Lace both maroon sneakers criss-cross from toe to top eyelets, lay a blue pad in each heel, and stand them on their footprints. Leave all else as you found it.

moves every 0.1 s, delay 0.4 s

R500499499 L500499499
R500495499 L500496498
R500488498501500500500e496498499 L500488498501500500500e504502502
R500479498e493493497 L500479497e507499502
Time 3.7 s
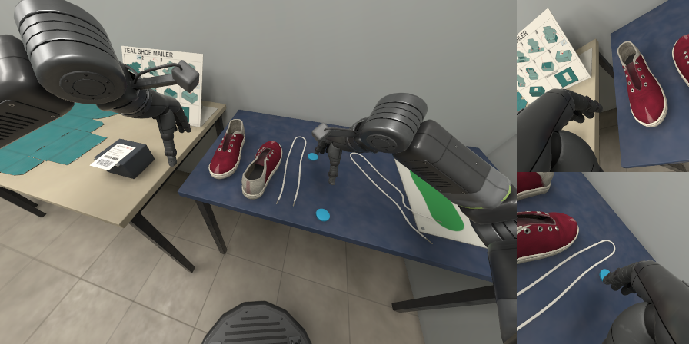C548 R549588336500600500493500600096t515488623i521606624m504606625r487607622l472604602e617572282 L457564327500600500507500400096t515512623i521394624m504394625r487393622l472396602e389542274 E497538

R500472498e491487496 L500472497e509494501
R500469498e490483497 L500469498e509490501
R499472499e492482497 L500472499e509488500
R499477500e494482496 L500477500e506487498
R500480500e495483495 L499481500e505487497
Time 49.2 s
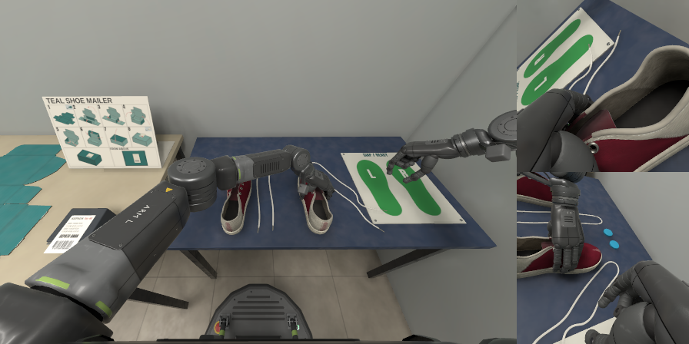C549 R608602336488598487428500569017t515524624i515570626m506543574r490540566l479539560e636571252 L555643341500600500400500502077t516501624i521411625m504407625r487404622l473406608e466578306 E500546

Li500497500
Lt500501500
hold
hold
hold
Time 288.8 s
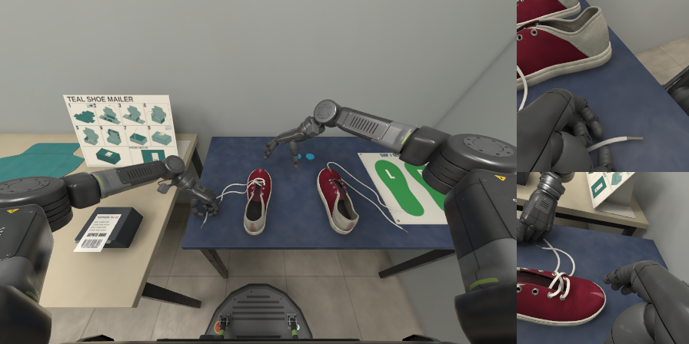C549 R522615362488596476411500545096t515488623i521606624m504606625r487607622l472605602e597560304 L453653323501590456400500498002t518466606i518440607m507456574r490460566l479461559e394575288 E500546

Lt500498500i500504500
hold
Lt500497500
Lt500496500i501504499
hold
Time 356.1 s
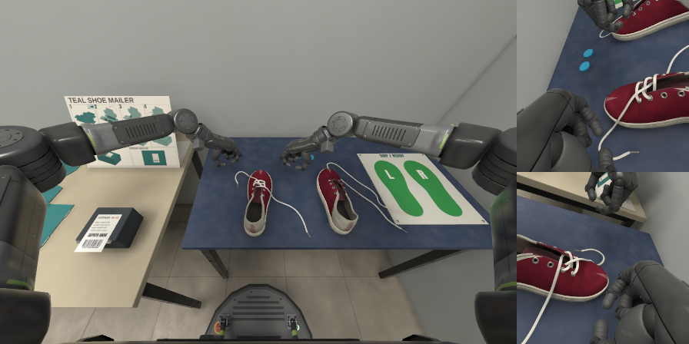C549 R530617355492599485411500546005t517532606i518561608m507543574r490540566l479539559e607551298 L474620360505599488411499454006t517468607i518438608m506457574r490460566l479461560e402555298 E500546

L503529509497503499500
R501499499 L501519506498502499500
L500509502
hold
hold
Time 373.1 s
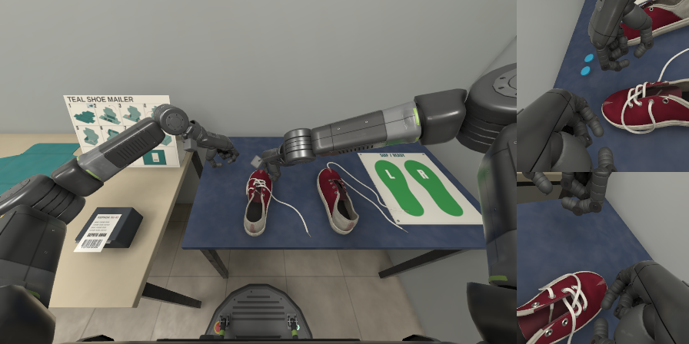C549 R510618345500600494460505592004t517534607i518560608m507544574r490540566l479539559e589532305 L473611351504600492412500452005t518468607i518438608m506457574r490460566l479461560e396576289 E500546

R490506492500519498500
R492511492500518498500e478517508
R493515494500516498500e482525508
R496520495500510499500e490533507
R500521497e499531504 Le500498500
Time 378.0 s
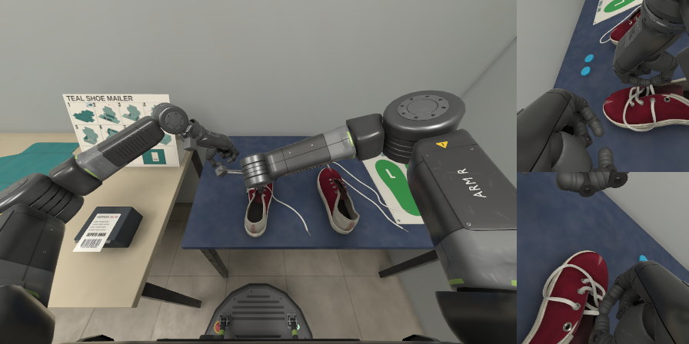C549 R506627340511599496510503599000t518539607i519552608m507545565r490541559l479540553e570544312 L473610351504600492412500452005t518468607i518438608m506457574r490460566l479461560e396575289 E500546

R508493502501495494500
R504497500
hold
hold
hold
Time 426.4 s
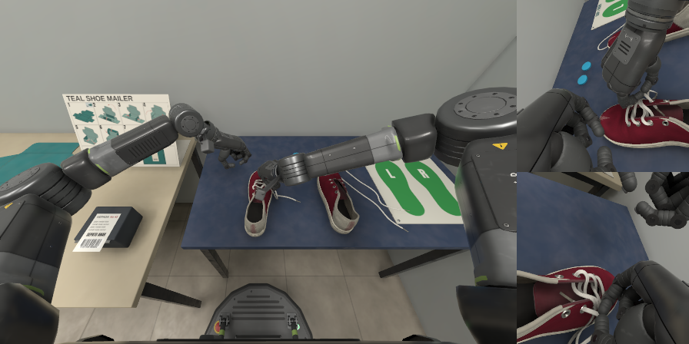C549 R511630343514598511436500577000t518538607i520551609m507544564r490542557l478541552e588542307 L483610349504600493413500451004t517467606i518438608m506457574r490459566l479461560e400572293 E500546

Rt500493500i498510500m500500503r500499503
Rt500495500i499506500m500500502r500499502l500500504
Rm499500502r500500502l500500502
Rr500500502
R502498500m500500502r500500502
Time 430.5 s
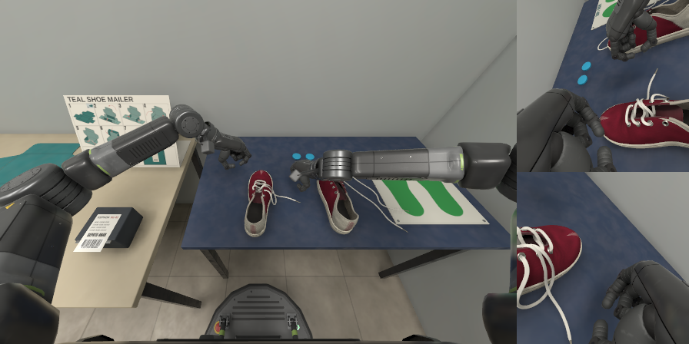C549 R536629345496600497471501596006t517532606i518562608m506544574r490540566l479539559e613551293 L483611349504600493413500451004t517467606i518438608m506457574r490459566l479461560e400572293 E500546

R505516494501520498500
R505516494501520498500
R504515495500520499500
R504513495500518499500
R503509496500514499500
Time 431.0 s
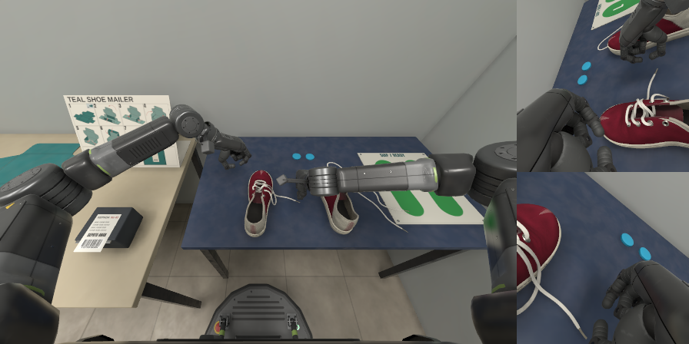C549 R539638342497600499507501600006t517532606i518562608m506544574r490540566l479539559e609558297 L483611349504600493413500451004t517467606i518438608m506457574r490459566l479461560e400572293 E500546

R502506497500509499500
R501504498500506499500
R501503498500504500500
R500501498500503500500
hold
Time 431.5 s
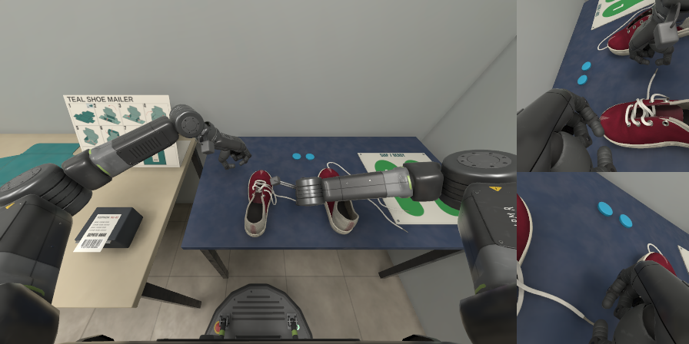C549 R541645340499600500537501593006t517532606i518562608m506544574r490540566l479539559e603565300 L483611349504600493413500451004t517467606i518438608m506457574r490459566l479461560e400572293 E500546

hold
hold
R501508500501499500500e498502501
R501516500e496506501
R501517499
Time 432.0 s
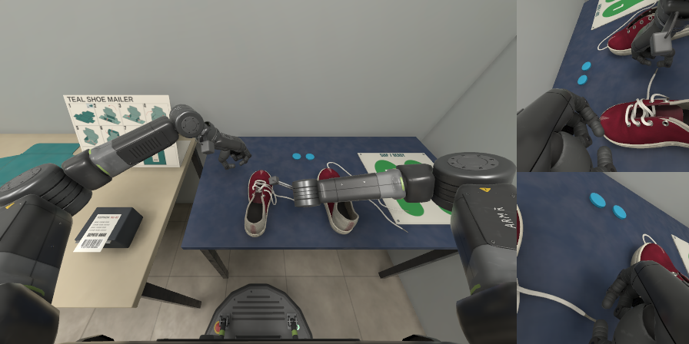C549 R542647340500600500544500590006t517532606i518562608m506544574r490540566l479539559e602567301 L483611349504600493413500451004t517467606i518438608m506457574r490459566l479461560e400572293 E500546

R500511499
hold
hold
R500499499
Rt500505500i501495500
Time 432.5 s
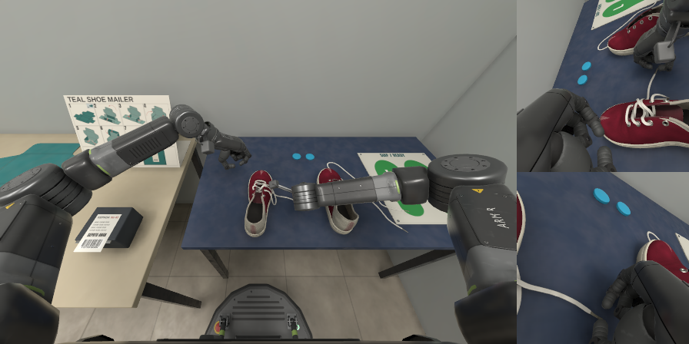C549 R542652340500600500543500590006t517532606i518562608m506544574r490540566l479539559e601569301 L483611349504600493413500451004t517467606i518438608m506457574r490459566l479461560e400572293 E500546

hold
Ri501495500
Ri500495500
Ri500495500
Rt500501500i500495500
Rt500502500
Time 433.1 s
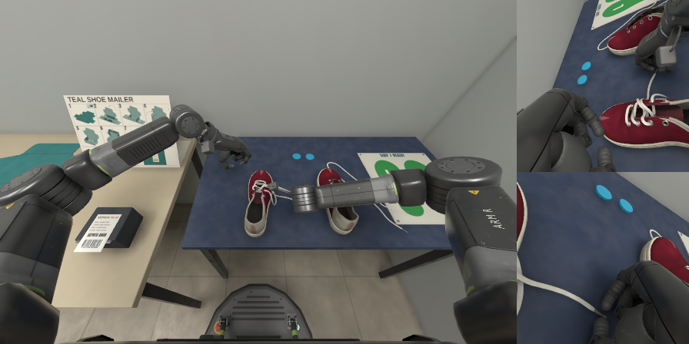C549 R542653340500600500543500590001t517535606i519559608m506544574r490540566l479539559e600570301 L483611349504600493413500451004t517467606i518438608m506457574r490459566l479461560e400572293 E500546

Rt500504500
Rt500504500i500498500
Rt500505500i501495499
hold
Rt500501499i500498499
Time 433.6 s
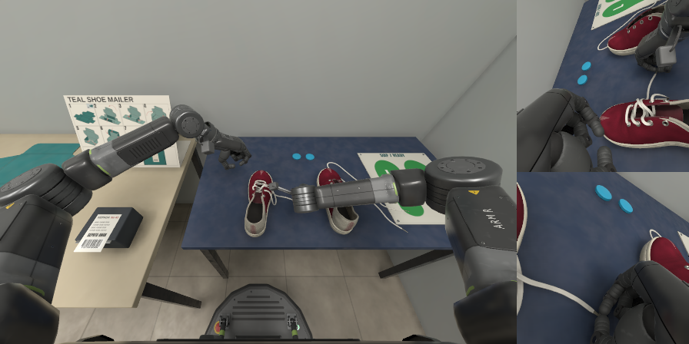C549 R542653340500600500543500590000t518538606i519552608m506544574r490540566l479539559e600570301 L483611349504600493413500451004t517467606i518438608m506457574r490459566l479461560e400572293 E500546

Rt500505497i500496497m500500499r500500499l500500499
R499499499t501506496i501495496m500500497r500500497l500500497
R498491501500499499500l501500497
R496483503499497498500m500500497r500500497
R496480506499492496500m500500497r500500497l501501498
R497483508499487494500m500500497l500500498
R497485510500483493500t500506497m500500497r500500497l500500498e499483504
R498486511500482493500m500500497l500500498e498482504
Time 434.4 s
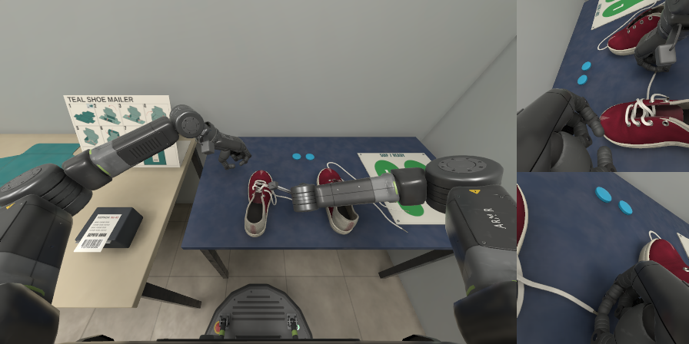C549 R541651340500600500542500591000t518540607i519552609m506544571r490540563l479539557e600569301 L483611349504600493413500451004t517467606i518438608m506457574r490459566l479461560e400572293 E500546

R498486511500482493500m500500497r500501498
R498485511500482492500l500501499
R498486511500482492500r500501499l500501499
R497486511500482493500r499501499
R497486511500482493500l500501499
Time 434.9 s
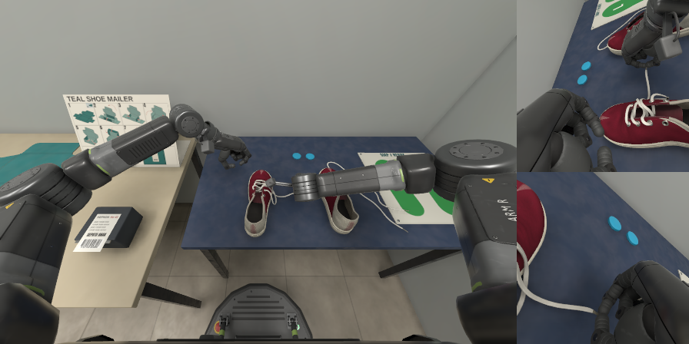C549 R540643345511599501519497598000t518540607i519552609m506544566r490540560l479539554e600561303 L483610349504600493413500451004t517467606i518438608m506457574r490459566l479461560e400572293 E500546

R498485512500482493500r500501499
R497485512500482493500r500501499e497482501
R496484513500482493500
R494482515500481493500
R494481516501481494500
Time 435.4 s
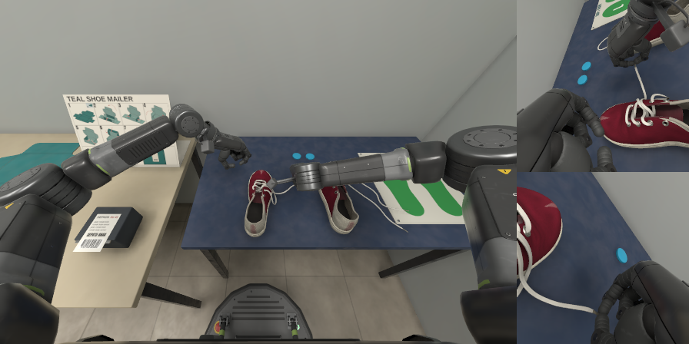C549 R539637351523597506487497599000t518540607i519552609m507544565r490541558l478541552e600555303 L483610349504600493413500451004t517467606i518438608m506457574r490459566l479461560e400572293 E500546

R491479518501481495500
R490477521501481496500
R487475523502481497500
R486474525502481498500e490481502
R486474525502481498500
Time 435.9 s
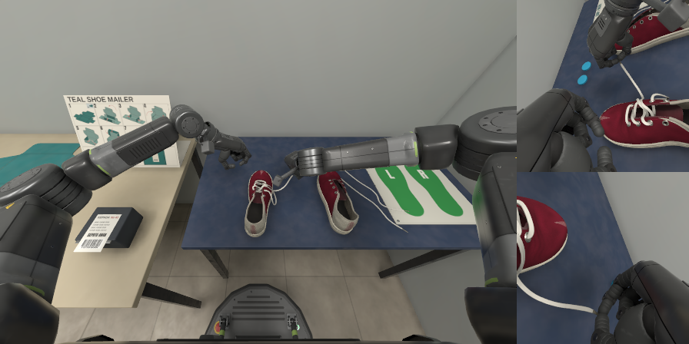C549 R537629359531594516455499589000t518540607i519552609m507544565r490542557l478541552e599546303 L483611349504600493413500451004t517467606i518438608m506457574r490459566l479461560e400572293 E500546

R487474525502481498500
R489477522502483498500e491491502
R492480519502486499500e494499503
R498486514501491499500e499502501
R503489510
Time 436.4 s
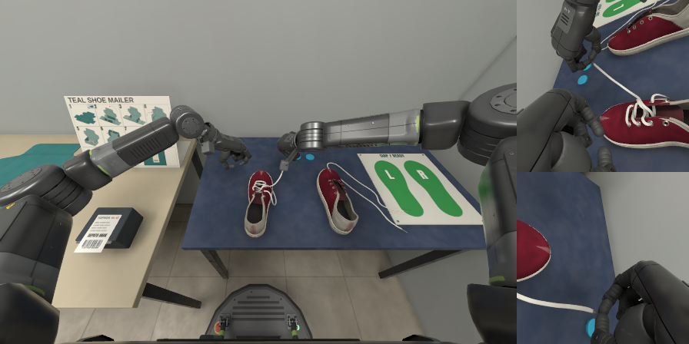C549 R530617372528592528429500570000t518540607i519552609m507544565r490542557l478541552e595538304 L483611349504600493413500451004t517467606i518438608m506457574r490459566l479461560e400572293 E500546

R505496506
R505496506
R505495506
R505495505
R504496503
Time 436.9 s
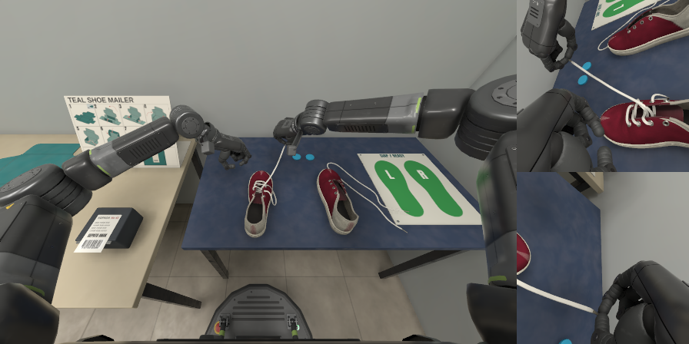C549 R528610380524591535418500557000t518540607i519552609m507544565r490542557l478541552e592536304 L483611349504600493413500451004t517467606i518438608m506457574r490459566l479461560e400572293 E500546

hold
hold
hold
hold
hold
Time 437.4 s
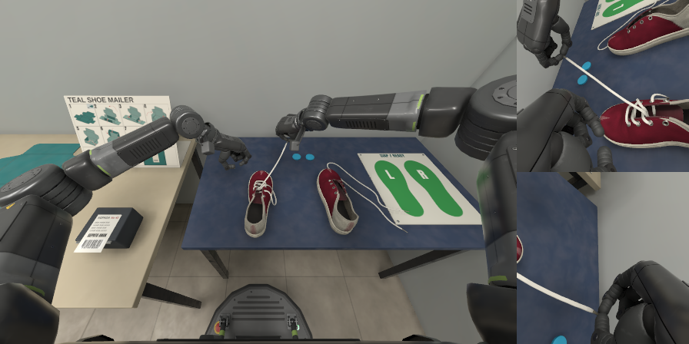C549 R530608383524591535418500557000t518540607i519552609m507544565r490542557l478541552e592536304 L483611349504600493413500451004t517467606i518438608m506457574r490459566l479461560e400572293 E500546

hold
hold
hold
hold
hold
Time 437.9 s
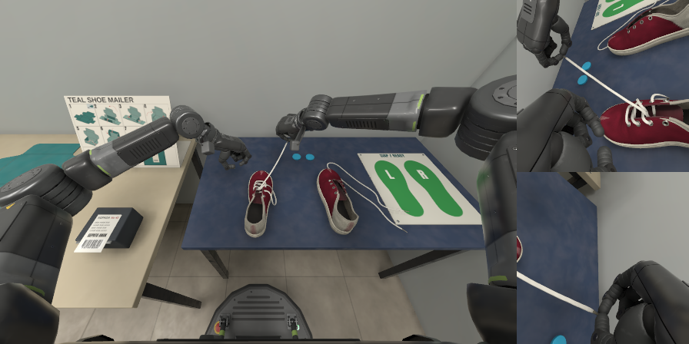C549 R530608383524591535418500557000t518540607i519552609m507544565r490542557l478541552e592536304 L483611349504600493413500451004t517467606i518438608m506457574r490459566l479461560e400572293 E500546

hold
hold
hold
hold
hold
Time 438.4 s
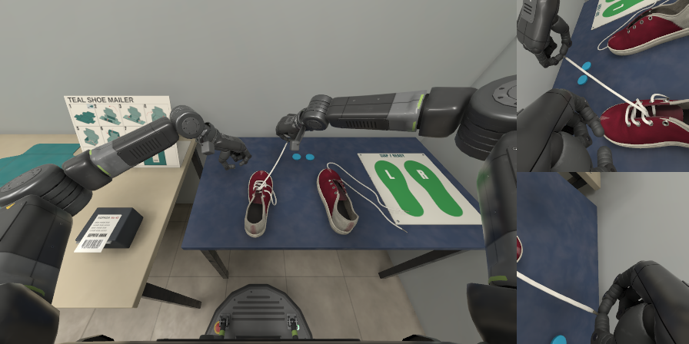C549 R530608383524591535418500557000t518540607i519552609m507544565r490542557l478541552e592536304 L483611349504600493413500451004t517467606i518438608m506457574r490459566l479461560e400572293 E500546

hold
L503500497501496500500t500501500i500498500
L505502495503492499500
L508505492504487499500
L509507491506483499500
L511507490507481499500i499501500
L512507490507481498500
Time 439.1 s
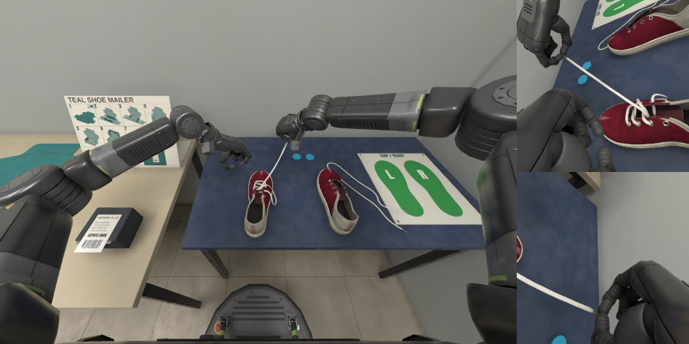C549 R530608383524591535418500557000t518540607i519552609m507544565r490542557l478541552e592536304 L483611349504600493413500450004t517467606i518438608m506457574r490459566l479461560e400572293 E500546

R500499499 L513508490507481498500i500501500
L513508490507480498500
L513507490507480499500
L512507490507480499500
L512507490507481498500
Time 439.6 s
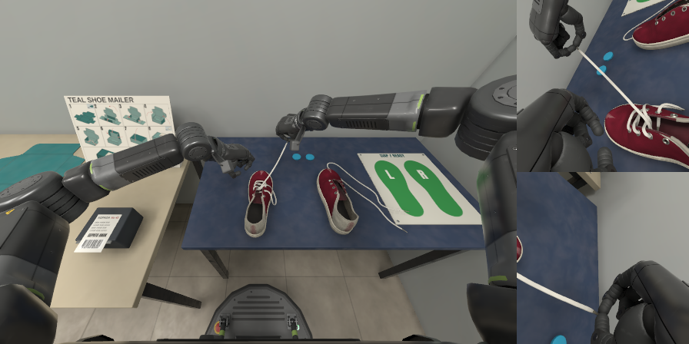C549 R530608383524591535418500557000t518540607i519552609m507544565r490542557l478541552e592536304 L488615346506600504430508429006t517468606i518437608m506457574r490459566l479461560e398576291 E500546

L512508490507481498500
L513508490507481498500e526520507
L513508490507481499500
L511512492506482499500
L510516494505484499500
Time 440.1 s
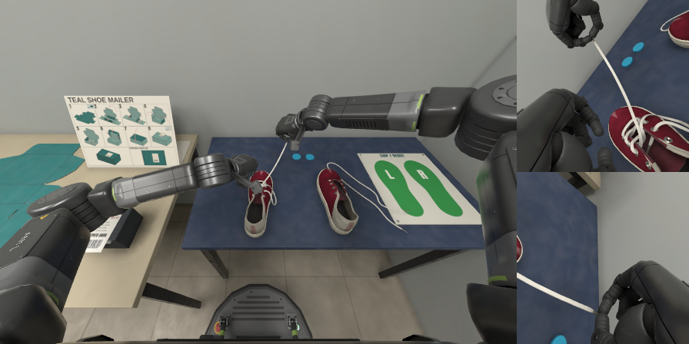C549 R530608383524591535418500557000t518540607i519552609m507544565r490542557l478541552e592536305 L494619342505598518458519411005t517468606i518437608m506457574r490459566l479461560e405586292 E500546

L506522497503490500500
L503523501502496500500
L500521502
L499516501
L500511500
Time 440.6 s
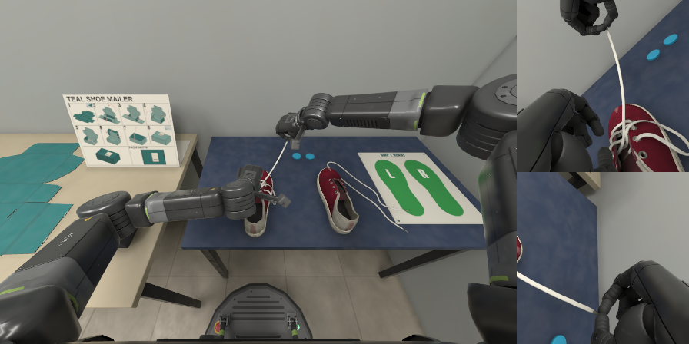C549 R530607383524591535418500557000t518540607i519552609m507544565r490542557l478541552e592535304 L500624338500596529488529405005t517468606i518437608m506457574r490459566l479461560e418596293 E500546

L499509499e500500499
hold
Li500501499
Lm500500501
Li500501500m500500502
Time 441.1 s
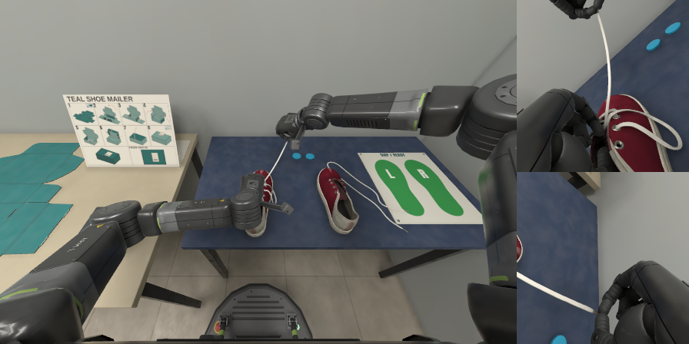C549 R530608383524591535418500557000t518540607i519552609m507544565r490542557l478541552e592535304 L501634339499595531492531405005t517468606i518437608m506457574r490459566l479461560e420601291 E500546

hold
L500502498
L501502497
L502503496
L502505495m500500502
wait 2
Lm500501503
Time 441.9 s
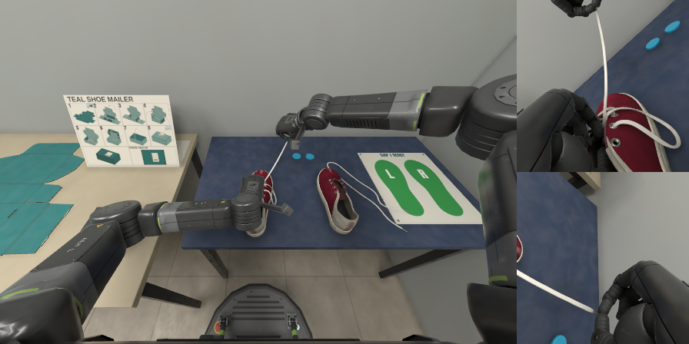C549 R530608383524591535418500557000t518540607i519552609m507544565r490542557l478541552e592535305 L501635339499595531492531405005t517467606i518438608m506457573r490459566l479461560e420600291 E500546

L500505497
hold
hold
hold
Lm500501504
L499505498500500501500t500498500i500503500m500501503
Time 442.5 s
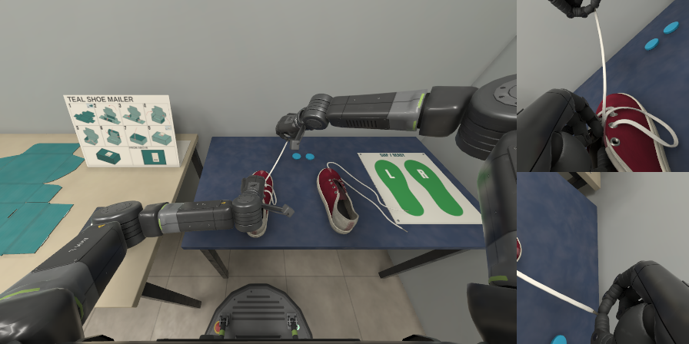C549 R530608383524591535418500557000t518540607i519552609m507544565r490542557l478541552e592535305 L501635338499595531492531405005t517467606i518438608m506456573r490459566l479461560e420601291 E500546

L500503498503500502500i500502499m500500501
L500502498508500504500t501496499i501504498m500500498r500500497l500500497
L500502497512500505500m500500497
L500502497515501506500m500500497r500500497
L499501497514501505500t500498499m500500497r500500497l500500498
L499501498511501504500i500501500m500500497r500500497l501499498
L499501498i500502500m500500497r500500497l501499498
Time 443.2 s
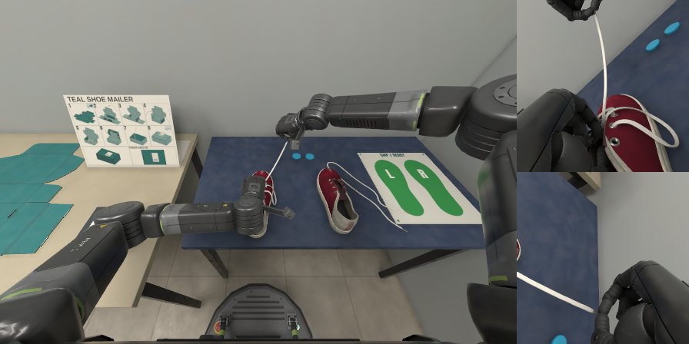C549 R530608383524591535418500557000t518540607i519552609m507544565r490542557l478541552e592535305 L501635338497593536491535407002t518465606i518440607m506456573r490459565l479461559e421601291 E500546

Lt500499500m500500497r500500497l500499498
L499500499501500500500t499503502i499498502m500503506r500500505l500501505
hold
L499501500t499503502m499500511
L499504502t500501501
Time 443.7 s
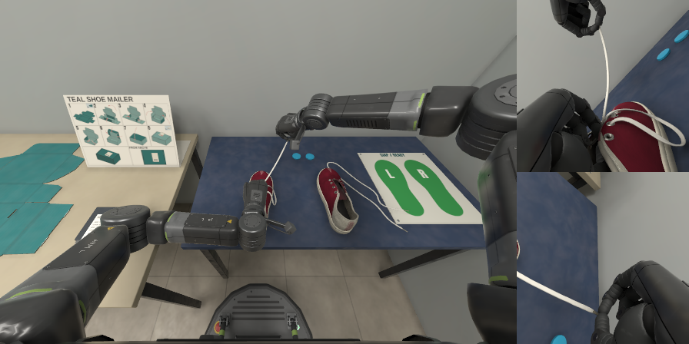C549 R529608383524591535418500557000t518540607i519552609m507544565r490542557l478541552e592535304 L501635338490584553486551415000t518462604i519443606m506455567r490459560l479460555e423603290 E500546

L498506503r500500501e500498502
L498506503m500498504e500498502
L498504502e499499500
hold
Li500501499m500499502
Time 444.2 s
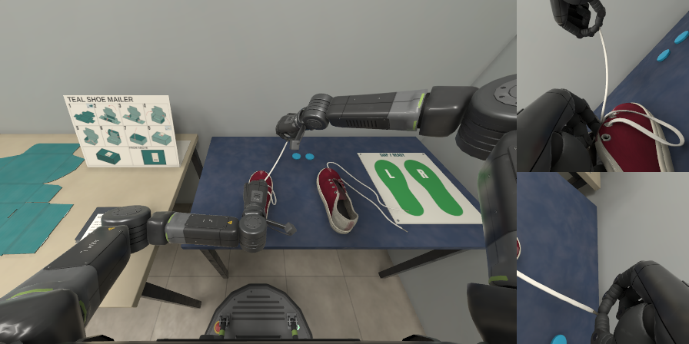C549 R529608383524591535418500557000t518540607i519552609m507544565r490542557l478541552e592535305 L501635339490584553486552416001t517465607i518441608m506457575r490459565l479461560e423604290 E500546

Lm500500501
Lr499501500
Lt500500499m500500501
Lt501500499i500501500m499500500
Lm500500499
Li500502500
